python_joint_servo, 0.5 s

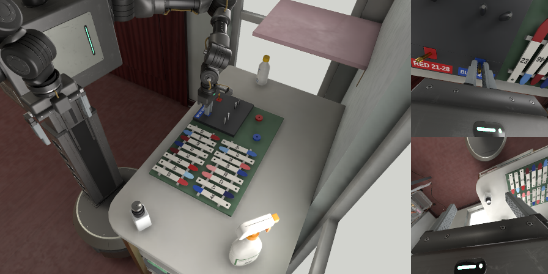R joints 133 28 -94 138 -70 37 -154, 340 -160 405, 0 0 -100, 0 100 0, 110. L joints 77 62 -109 120 -66 -20 -26, 366 392 47, 0 0 -100, 16 -99 0, 12. Torso joints 902. Base. Camera 909 -327 952, -39 51 -77, 78 63 2
right.servo_j([2.325, 0.484, -1.643, 2.407, -1.222, 0.648, -2.696])
right.gripper.move(0.110)
left.servo_j([1.349, 1.086, -1.898, 2.091, -1.154, -0.343, -0.458])
left.gripper.move(0.012)
torso.move(0.902)
base.move(0.000, 0.000, 0.000)

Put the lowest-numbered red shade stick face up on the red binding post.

right.servo_j([2.324, 0.484, -1.642, 2.409, -1.222, 0.646, -2.694])
left.servo_j([1.357, 1.090, -1.895, 2.099, -1.163, -0.338, -0.451])
left.gripper.move(0.025)
